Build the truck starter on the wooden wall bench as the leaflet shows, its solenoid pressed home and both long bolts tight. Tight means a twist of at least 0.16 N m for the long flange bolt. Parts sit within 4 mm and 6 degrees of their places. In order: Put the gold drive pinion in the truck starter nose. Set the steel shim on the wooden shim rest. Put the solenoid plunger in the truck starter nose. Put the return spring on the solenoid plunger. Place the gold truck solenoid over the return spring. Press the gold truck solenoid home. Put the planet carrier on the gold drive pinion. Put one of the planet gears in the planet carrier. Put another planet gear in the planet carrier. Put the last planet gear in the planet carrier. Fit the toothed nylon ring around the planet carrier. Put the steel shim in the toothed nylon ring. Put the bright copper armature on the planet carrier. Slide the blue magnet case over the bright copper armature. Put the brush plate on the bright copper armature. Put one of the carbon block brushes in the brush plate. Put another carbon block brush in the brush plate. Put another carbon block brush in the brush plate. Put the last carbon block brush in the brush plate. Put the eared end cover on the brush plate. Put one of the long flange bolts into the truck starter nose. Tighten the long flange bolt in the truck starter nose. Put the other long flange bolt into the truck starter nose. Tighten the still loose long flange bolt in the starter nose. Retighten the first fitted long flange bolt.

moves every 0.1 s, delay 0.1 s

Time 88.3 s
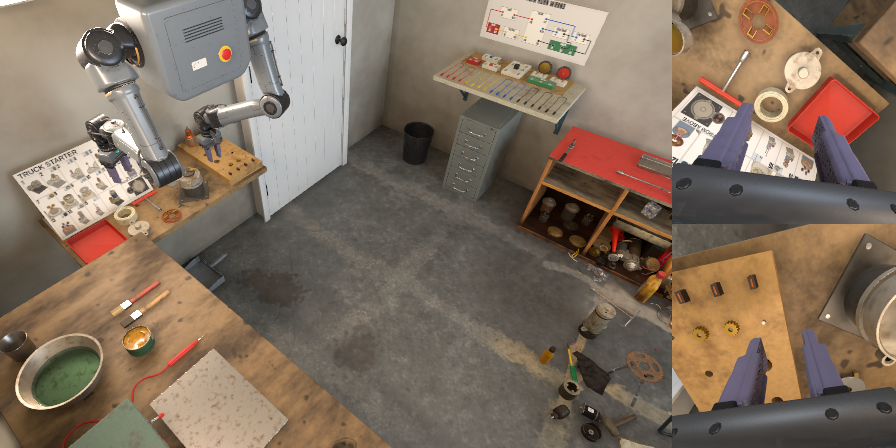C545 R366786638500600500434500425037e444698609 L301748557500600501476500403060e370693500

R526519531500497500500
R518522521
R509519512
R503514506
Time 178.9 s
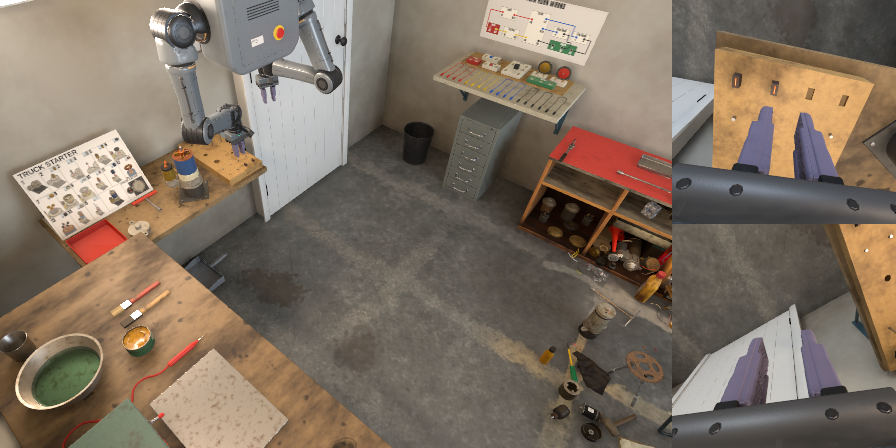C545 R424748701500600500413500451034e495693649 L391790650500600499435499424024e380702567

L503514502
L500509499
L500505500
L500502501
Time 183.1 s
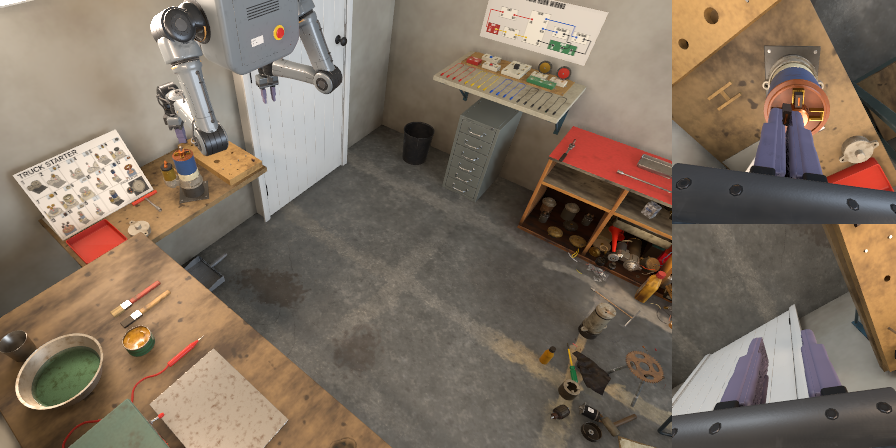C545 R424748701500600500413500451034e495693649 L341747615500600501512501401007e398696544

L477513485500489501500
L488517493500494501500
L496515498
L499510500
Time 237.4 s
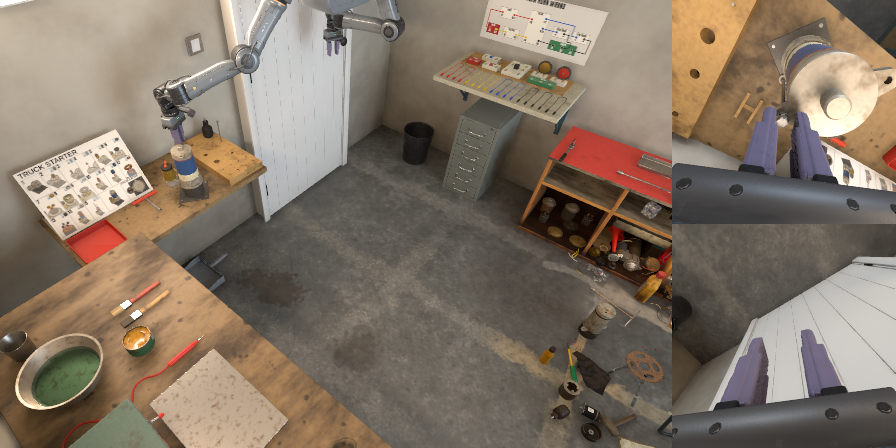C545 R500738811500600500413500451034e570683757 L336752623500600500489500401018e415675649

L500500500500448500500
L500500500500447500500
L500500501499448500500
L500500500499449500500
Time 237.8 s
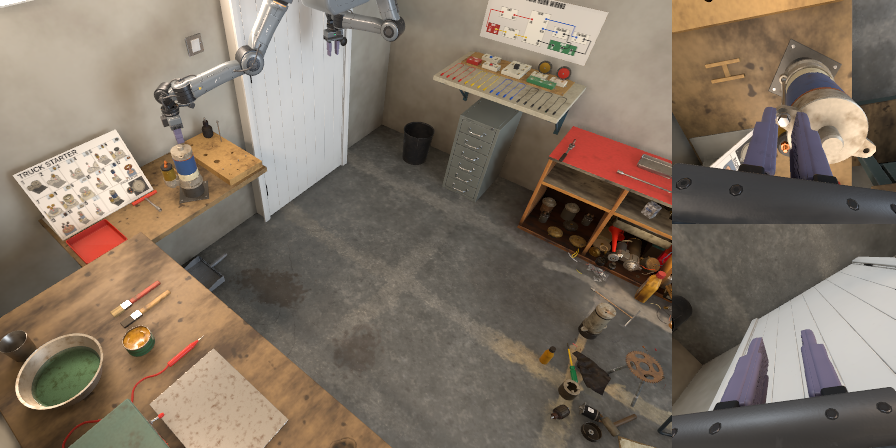C545 R500738811500600500413500451034e570683757 L336752623500600500565500424018e417678656

L500500500500460500500
L500500500500481500500
hold
hold
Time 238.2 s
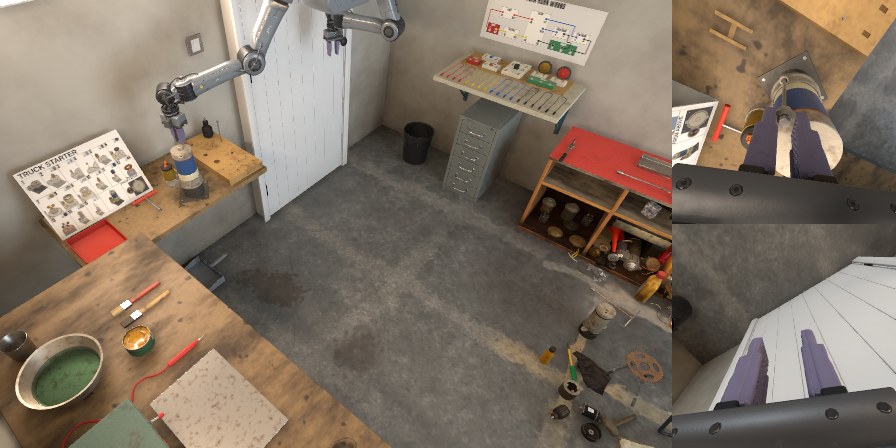C545 R500738811500600500413500451034e570683757 L336752623500600500592500461018e417679659

hold
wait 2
L500501499
hold
L500500500
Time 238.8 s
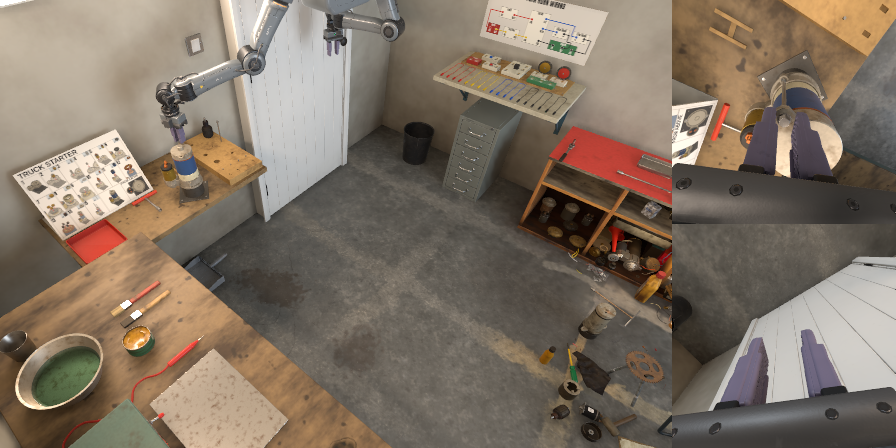C545 R500738811500600500413500451034e570683757 L336753623500600500592500461018e417679659

hold
hold
L500501500
L501501500500501500482
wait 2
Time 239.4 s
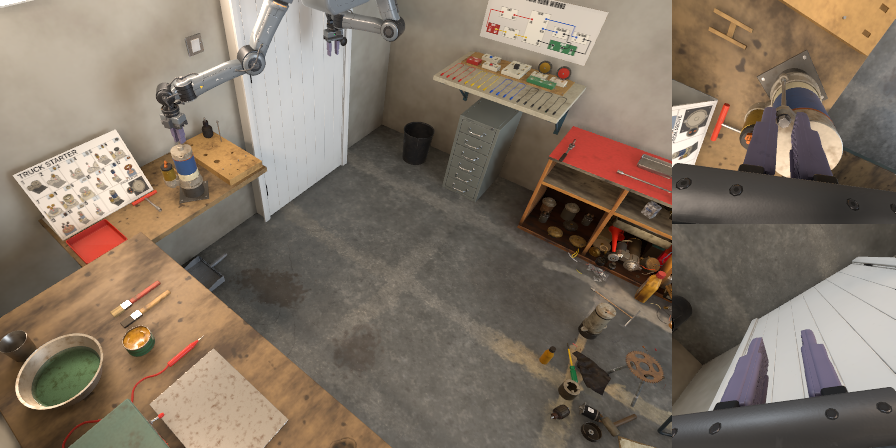C545 R500738811500600500413500451034e570683757 L337753623500600500592500460018e417679659

hold
hold
hold
L500500500500503500500
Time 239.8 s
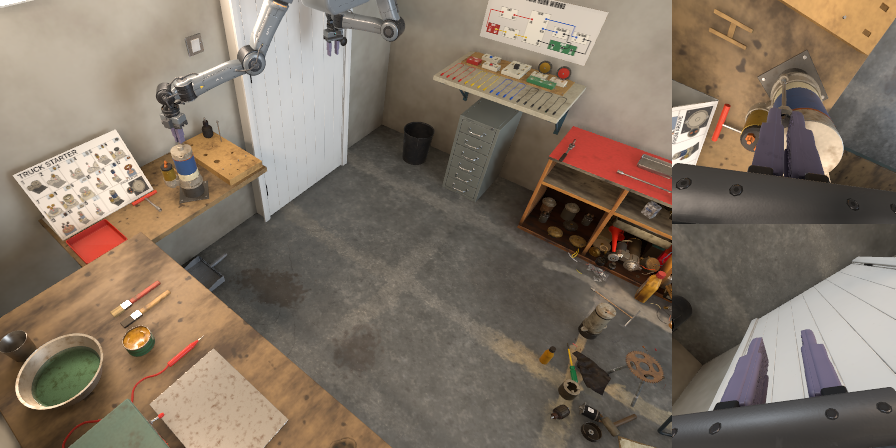C545 R500738811500600500413500451034e570683757 L337753623500600500592500460009e417679659

L500500500500523500500
L500500500499544500500
L501500500499553500500
L501500500500554500500
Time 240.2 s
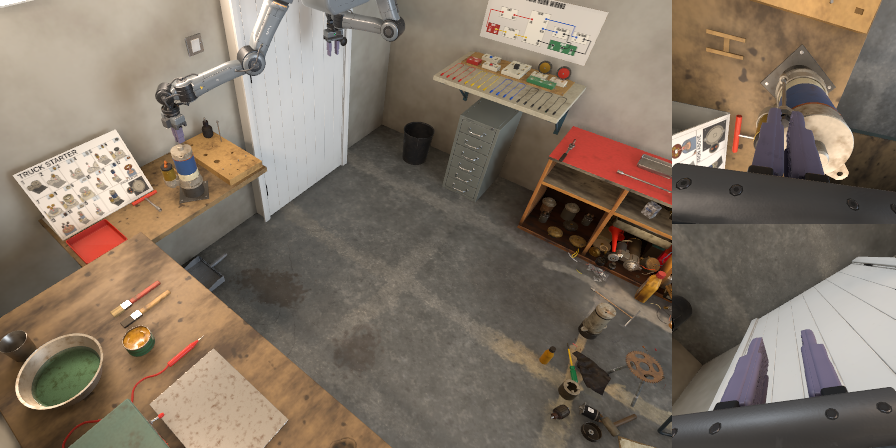C545 R500738811500600500413500451034e570683757 L336753623500600500573500432009e418679657

L501500500500555500500
L501500500499555500500
L501500500499555499500
L501500500499555499500
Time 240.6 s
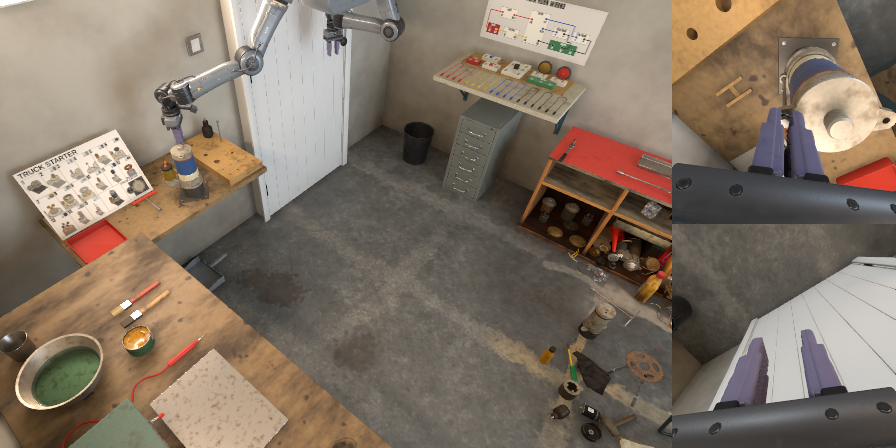C545 R500738811500600500413500451034e570683757 L336753623499600500499500400009e416676650

L501500500500555499500
L501500499500555500500
L501500499499555500500
L500500499499555500500
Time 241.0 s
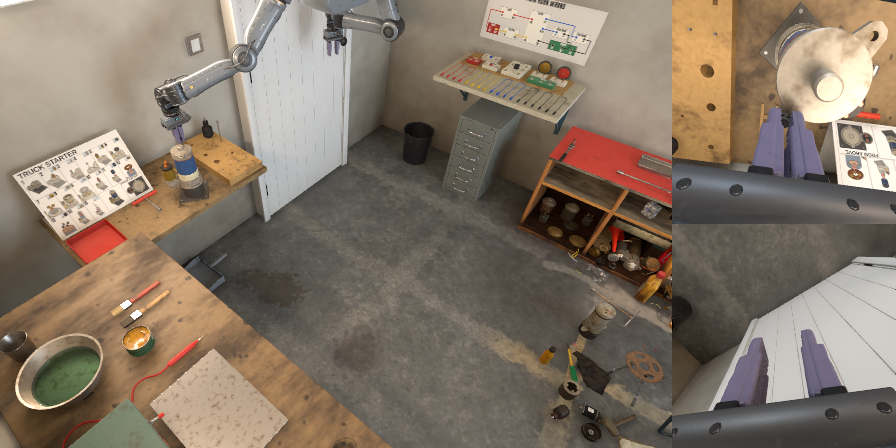C545 R500738811500600500413500451034e570683757 L336753624499600500419500442009e412667640

L500500499499555500500
L500500499499554500500
L500500499499555500500
L500500499499555500500
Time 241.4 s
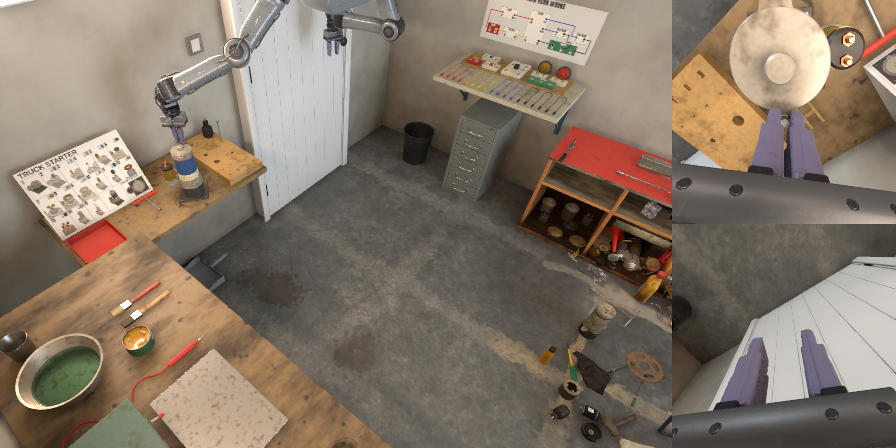C545 R500738811500600500413500451034e570683757 L337753624500600500402499520009e408661635

L500500499499555500500e494490495
L500500499499555500500
L500500499499554500500
L500500499499554500500
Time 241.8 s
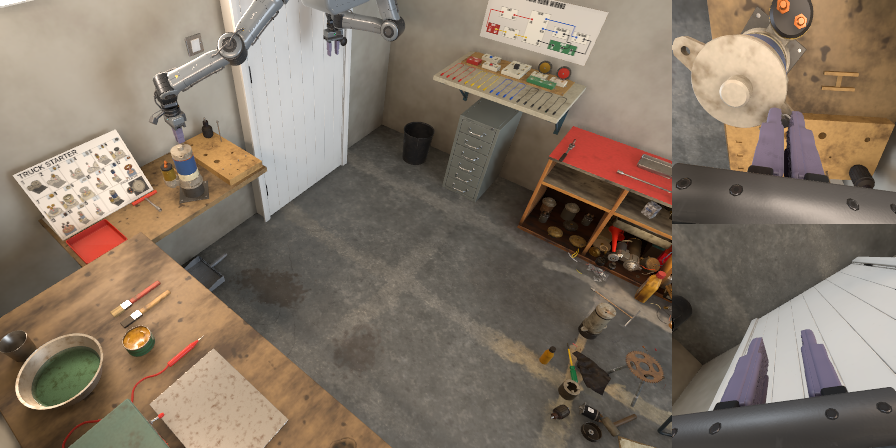C545 R500738811500600500413500451034e570683757 L337753624500600500441500581009e406657633

L500500499499554500500
L500500500500554500500e495493497
L500500500500554500500
L500500500499555500500
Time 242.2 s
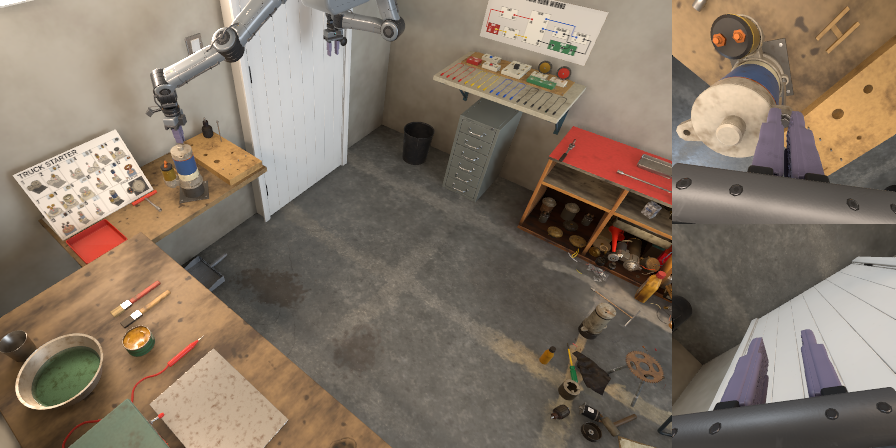C545 R500738811500600500413500451034e570683757 L337753623500600500530500595009e403652631

L500500500499554500500
L500500500500550500500
L500500500500531500500
L500500500500511500500
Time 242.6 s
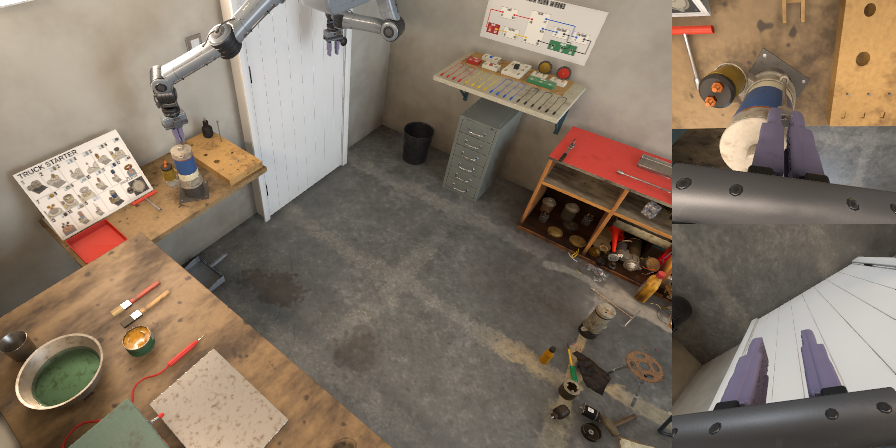C545 R500738811500600500413500451034e570683757 L337753623500600500585500553009e401649630

hold
hold
L500500500500500500510
L500500500500500500509
hold
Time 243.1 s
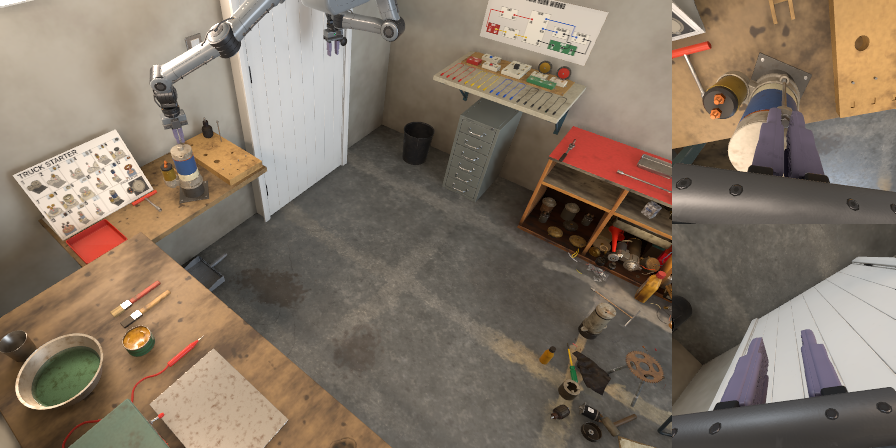C545 R500738811500600500413500451034e570683757 L337753623500600500590500545009e401649630

hold
hold
hold
L500500500500496500500
L500500500500477500500
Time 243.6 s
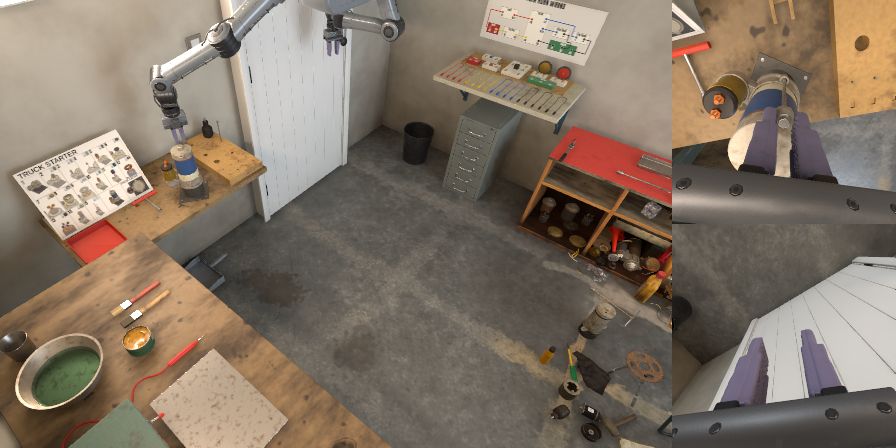C545 R500738811500600500413500451034e570683757 L337753623500600500589500545018e401649630

L500500500500458500500
L500500500500449500500
L501500500500448500500
L500500500500447500500
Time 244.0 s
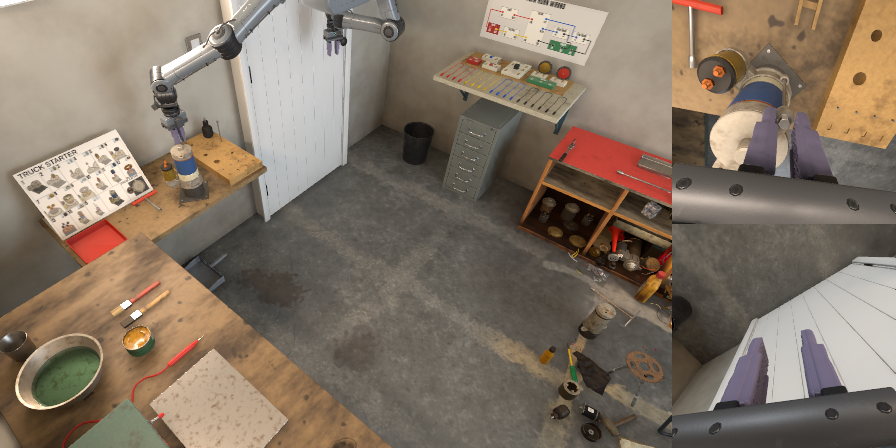C545 R500738811500600500413500451034e570683757 L337753623500600500554500584018e402650631

L500500500500447500500
L500500500500447500500e505510504
L500500500500448500500
L501501501500448500500
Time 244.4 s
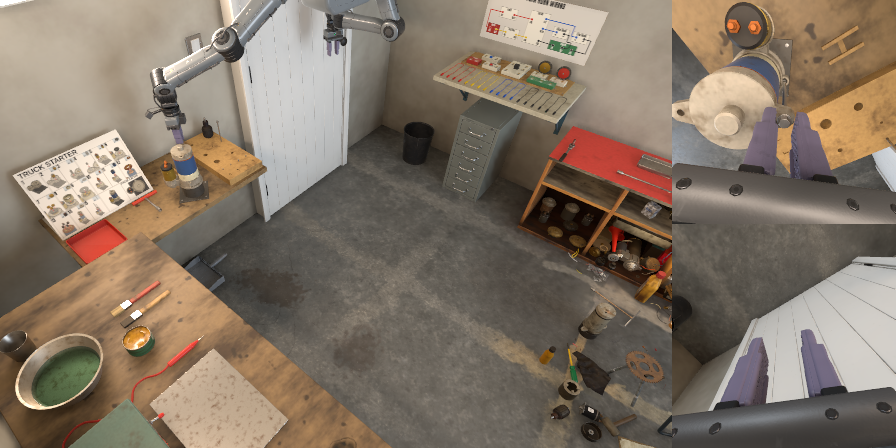C545 R500738811500600500413500451034e570683757 L337753623500600500467500594018e405655632

L500500500500447500500
L500500500500447500500e506511505
L500500500500448500500
L500501500500448500500
